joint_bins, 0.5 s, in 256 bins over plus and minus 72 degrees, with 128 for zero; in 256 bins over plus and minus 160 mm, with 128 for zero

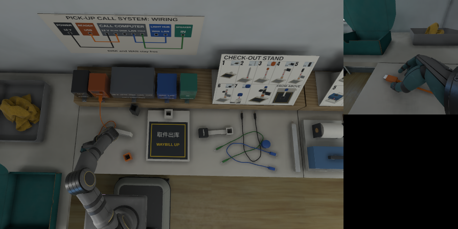R joints -35 54 -30 98 -102 -85 87, 364 223 20, -68 21 -70, 30 95 0, 20, tips 12 17 104, 13 62 106, 5 37 62. Torso joints 520. Base. Camera 310 -221 1314, 22 0 -98, 2 -100 0

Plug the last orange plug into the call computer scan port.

128 129 129 129 129 129 127 47 128 131 128 128 123 127 128 128 128 128 128 128 128
